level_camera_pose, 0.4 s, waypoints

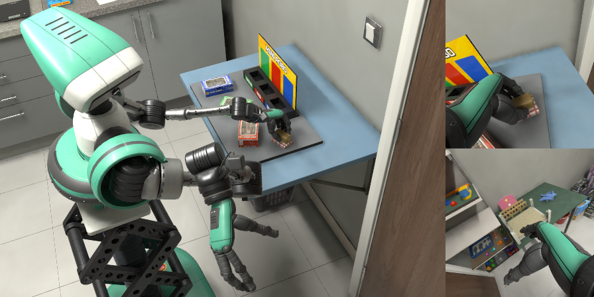R 12 771 500, 71 66 -24, -46 18 -87, 96, tips 15 -12 123, 21 106 124, 4 106 125, -13 107 122, -28 104 102. L 128 1125 1243, 34 93 -14, -73 17 -66, 25, tips 15 -25 124, 21 -66 126, 4 -65 126, -12 -66 122, -28 -68 109. Base. Camera 1179, -6 69 73, 100 8 0
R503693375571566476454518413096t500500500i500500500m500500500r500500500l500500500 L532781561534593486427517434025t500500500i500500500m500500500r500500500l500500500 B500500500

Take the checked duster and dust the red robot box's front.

L532781561535593486426518435007t503472491i499514495m500506498r500507499l500506500 B500501501
